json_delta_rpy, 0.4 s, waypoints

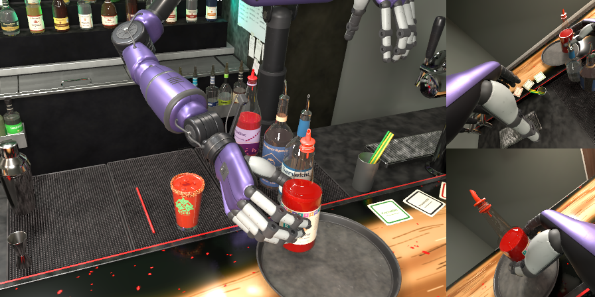R 1053 -475 188, 54 76 -36, 81 -59 -3, 83, tips 24 28 218, 36 135 219, 6 139 220, -22 138 213, -48 132 191. L 664 -42 426, 0 0 -100, -100 0 0, 168, tips 26 18 216, 37 -182 218, 7 -183 219, -22 -184 213, -49 -181 180. Camera 1722 -982 865, -77 34 -54, 37 93 5

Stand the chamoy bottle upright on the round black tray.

{"right": {"position": {"x": 37.0, "y": 8.4, "z": -17.8}, "rotation": {"roll": -1.2, "pitch": -0.9, "yaw": -0.5}, "grip": 0.40, "thumb": {"thumb_x": 4.2, "thumb_y": 31.0, "thumb_z": -5.1}, "index": {"index_x": -0.1, "index_y": -18.8, "index_z": -2.8}, "middle": {"middle_x": 0.8, "middle_y": -13.5, "middle_z": -2.6}, "ring": {"ring_x": 0.6, "ring_y": -4.7, "ring_z": -0.9}, "little": {"little_x": 0.0, "little_y": -0.2, "little_z": 0.0}}, "left": {"position": {"x": -1.9, "y": 0.5, "z": 0.9}, "rotation": {"roll": 0.0, "pitch": 0.1, "yaw": -0.1}}}
